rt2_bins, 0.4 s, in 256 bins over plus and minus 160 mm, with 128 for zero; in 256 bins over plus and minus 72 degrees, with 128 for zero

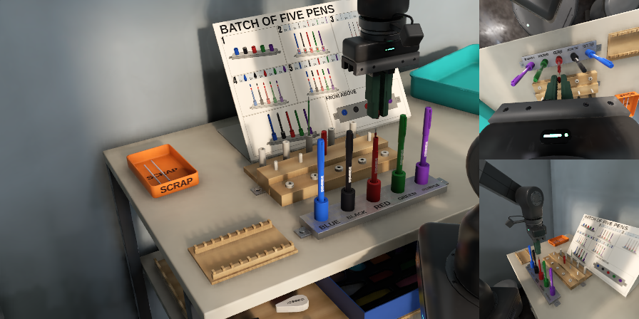R 240 -220 187, 0 0 -100, 85 52 0, 7. Camera 257 629 550, 22 -85 -47, -97 -21 -7

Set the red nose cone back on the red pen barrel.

0 128 128 117 128 128 128 240
